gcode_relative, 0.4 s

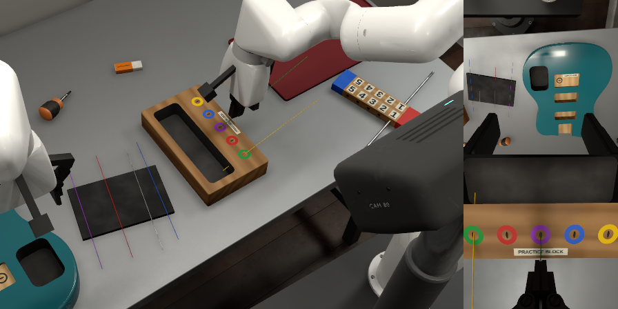R 485 -191 85, -1 12 -99, 100 5 0, 0. L 338 299 288, 0 0 -100, 0 100 0, 89. Camera -248 387 1164, 47 -37 -80, -54 -84 7

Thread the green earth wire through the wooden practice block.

T1 G91 G1 X0.1 Y5.3 Z-2.1 A-0.7 B-0.1 C0.0 S0.0
